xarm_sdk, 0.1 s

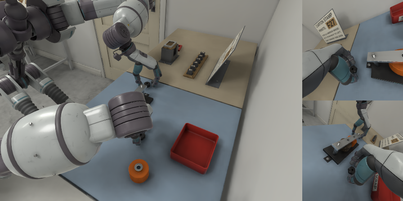R 805 -92 878, 0 1 -100, -27 96 1, 42, tips 21 27 153, 34 89 155, 9 89 154. L 673 180 875, -1 0 -100, -82 -58 0, 42, tips 22 -27 153, 34 -89 155, 9 -89 155. Base. Camera 1019 -399 1373, -36 65 -67, 87 49 0
right.set_servo_cartesian([805.3, -92.0, 878.3, 179.7, 0.3, -164.1])
right.set_gripper_position(298)
right.move_thumb(21.0, 26.9, 153.2)
right.move_index(33.5, 89.0, 154.7)
right.move_middle(9.0, 89.1, 154.5)
left.set_servo_cartesian([673.5, 180.1, 874.9, 179.9, 0.4, -54.8])
left.set_gripper_position(298)
left.move_thumb(21.5, -27.1, 153.1)
left.move_index(33.6, -89.2, 154.5)
left.move_middle(8.8, -89.3, 154.6)
base.move(0.0, 0.0, 0.0)

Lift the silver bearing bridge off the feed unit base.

right.set_servo_cartesian([804.1, -92.7, 903.8, 179.7, 0.3, -166.6])
right.set_gripper_position(323)
right.move_thumb(21.0, 24.3, 153.2)
right.move_index(33.5, 91.6, 154.7)
right.move_middle(8.9, 92.2, 154.5)
left.set_servo_cartesian([674.3, 177.2, 900.4, 179.9, 0.4, -55.5])
left.set_gripper_position(329)
left.move_thumb(21.6, -24.4, 153.1)
left.move_index(33.6, -90.7, 154.5)
left.move_middle(8.8, -90.9, 154.5)
base.move(0.1, 0.1, 0.0)
